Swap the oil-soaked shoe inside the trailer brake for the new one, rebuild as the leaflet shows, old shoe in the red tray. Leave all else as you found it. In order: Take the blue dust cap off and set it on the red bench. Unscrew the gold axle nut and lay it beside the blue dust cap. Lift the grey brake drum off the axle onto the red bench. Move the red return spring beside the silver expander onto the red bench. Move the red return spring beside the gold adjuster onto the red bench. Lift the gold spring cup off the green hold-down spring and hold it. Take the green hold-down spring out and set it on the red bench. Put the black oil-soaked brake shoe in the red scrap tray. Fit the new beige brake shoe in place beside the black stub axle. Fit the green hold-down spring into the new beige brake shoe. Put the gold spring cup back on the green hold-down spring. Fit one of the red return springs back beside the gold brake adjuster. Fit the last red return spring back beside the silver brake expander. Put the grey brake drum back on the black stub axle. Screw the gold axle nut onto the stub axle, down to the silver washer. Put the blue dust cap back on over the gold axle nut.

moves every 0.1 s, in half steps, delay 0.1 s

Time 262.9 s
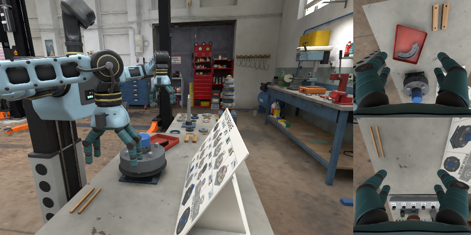C515 R462554355500600500599500486100t519442631i519558631m481558631r481442631e393508322 L482542497500600500596500471099t519558631i519443631m481442631r481558631e449506564

done
